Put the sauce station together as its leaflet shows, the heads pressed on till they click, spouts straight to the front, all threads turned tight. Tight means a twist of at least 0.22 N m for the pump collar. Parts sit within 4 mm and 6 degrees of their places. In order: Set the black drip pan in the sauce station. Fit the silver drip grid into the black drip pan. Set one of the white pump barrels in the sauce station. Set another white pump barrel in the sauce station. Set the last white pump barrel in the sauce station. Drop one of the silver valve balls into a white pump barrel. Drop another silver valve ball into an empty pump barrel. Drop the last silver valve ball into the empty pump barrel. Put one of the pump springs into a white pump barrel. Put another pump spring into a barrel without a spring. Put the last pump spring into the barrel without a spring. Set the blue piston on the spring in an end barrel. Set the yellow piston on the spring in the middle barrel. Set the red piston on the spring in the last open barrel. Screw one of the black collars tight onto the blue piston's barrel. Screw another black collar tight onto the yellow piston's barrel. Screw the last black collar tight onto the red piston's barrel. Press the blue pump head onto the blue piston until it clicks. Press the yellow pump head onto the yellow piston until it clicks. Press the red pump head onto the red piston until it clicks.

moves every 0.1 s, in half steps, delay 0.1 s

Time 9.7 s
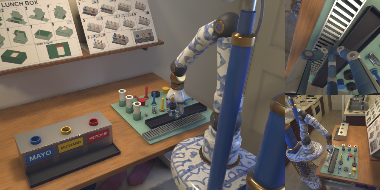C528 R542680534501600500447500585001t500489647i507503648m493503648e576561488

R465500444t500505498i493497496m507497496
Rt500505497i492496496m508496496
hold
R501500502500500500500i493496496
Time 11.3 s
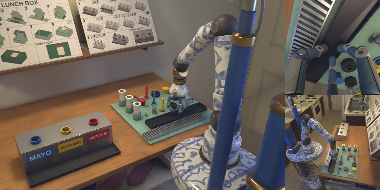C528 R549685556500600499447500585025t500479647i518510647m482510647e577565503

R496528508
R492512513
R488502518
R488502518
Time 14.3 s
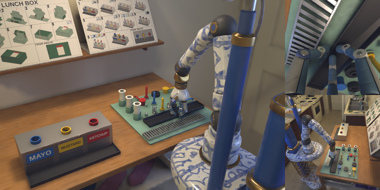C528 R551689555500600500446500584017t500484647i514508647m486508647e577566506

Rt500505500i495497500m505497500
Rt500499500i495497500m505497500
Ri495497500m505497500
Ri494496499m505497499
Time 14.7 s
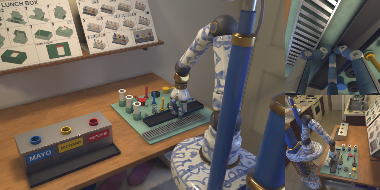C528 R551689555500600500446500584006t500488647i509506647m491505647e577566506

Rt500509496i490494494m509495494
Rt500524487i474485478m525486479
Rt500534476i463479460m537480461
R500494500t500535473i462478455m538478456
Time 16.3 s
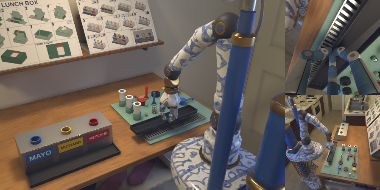C528 R534680525500600500446500584000t500491645i504503646m495503645e574560483

R435500411
R427498416
R418498425
R413498431
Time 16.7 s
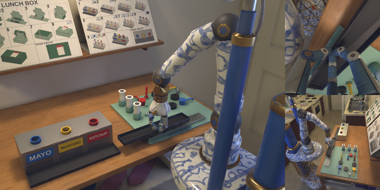C528 R521680506500600501447500585000t500491645i504503646m495503645e571560479

R407500437
R403498442e442522546
R403498445498500501500
R404498444
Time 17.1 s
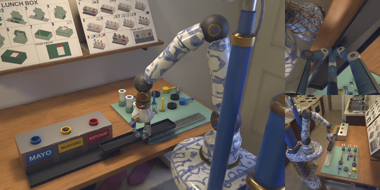C528 R502680493501600500447500585000t500491645i504503646m495503645e561563487

R403498442
R403498442
R406498445
R406498445
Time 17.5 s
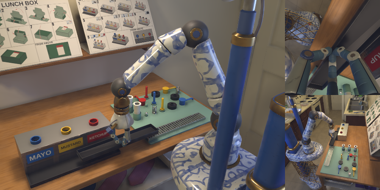C528 R481680481501600500447501585000t500491645i504503646m495503645e546569491

R404498444
R404498444
R404498444
R411502449e433556482
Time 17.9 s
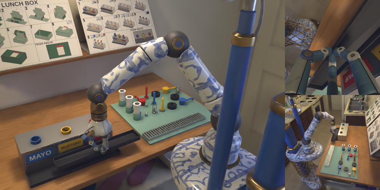C528 R461680469501600500447501585000t500491645i504503646m495503645e530579489

R423508458e442554481
R446512469
R469516482
R488514493
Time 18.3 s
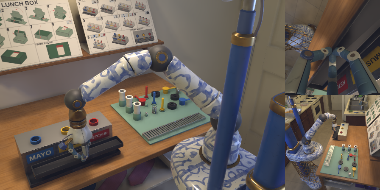C528 R445681460501600500447500585000t500491645i504503646m495503645e517590484

hold
R500502500
R500500500498500501500
hold
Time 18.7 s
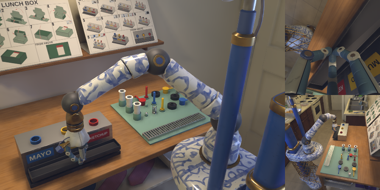C528 R444683459501600500447500585000t500491645i504503646m495503645e516592484

hold
R496500505
R492504513
R488510518
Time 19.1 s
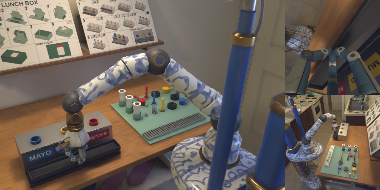C528 R443683459500600499447501585000t500491645i504503646m495503645e515592484

R486512519500498500500
R490516514
R496518508
R499516503501500502500
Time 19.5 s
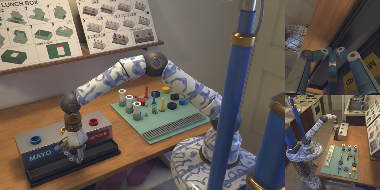C528 R441686463501600499446501584000t500491645i504503646m495503645e514595485

R500514500
hold
hold
hold
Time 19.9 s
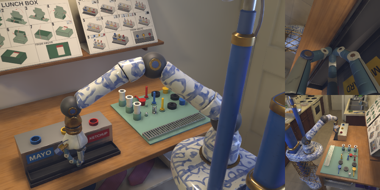C528 R441689463500600500446500584000t500491645i504503646m495503645e513596485

R500500500t500518489i477486481m523487482
Rt500499500i499500500m501500500
Ri501500500m499500500
Rt500499500i501500500m499500500
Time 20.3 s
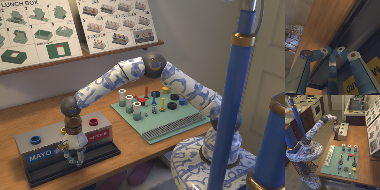C528 R441689463500600500446500584001t500488646i506504647m494504646e513596485

Rt500500499i501500499m499500499
Rt500499499i501501499m499501499
Rt500491500i509505500m492505500
Rt500483500i514508500m486508500
Rt500481501i518510501m483510501
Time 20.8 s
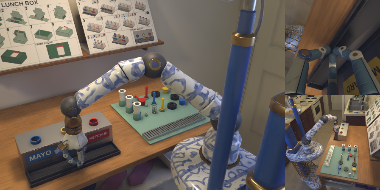C528 R441689463500600500446500584009t500485646i509506646m491506646e513596485

Rt500482501i518510501m482510501
Rt500484500i517509500m483510500
Rt500484500i517509500m483509500
Rt500483500i517509500m484509500
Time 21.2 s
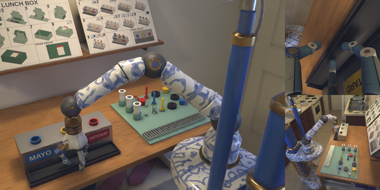C528 R441689463500600500446500584056t500461647i530518647m470518647e513596485

Rt500485500i515508500m486508500
Rt500492500
Rt500498500m495503500
hold
